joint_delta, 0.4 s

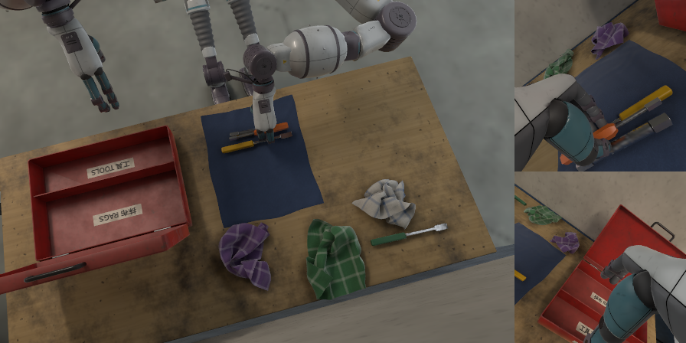R joints 55 103 19 126 -79 83 -140, 524 -399 1171, 0 0 -100, 100 0 0, 119, tips 21 -14 152, 30 130 154, 6 130 155. L joints 112 33 -78 126 46 -95 80, 648 -26 846, 0 0 -100, -100 10 0, 18, tips 21 -37 153, 29 -76 155, 6 -76 154. Torso joints 283. Base. Camera 1134 -157 2020, -29 6 -96, 31 95 -4

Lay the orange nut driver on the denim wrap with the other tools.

Rt500500500 L495500497499493503500486t503480494i500513496m500507498 B500500500
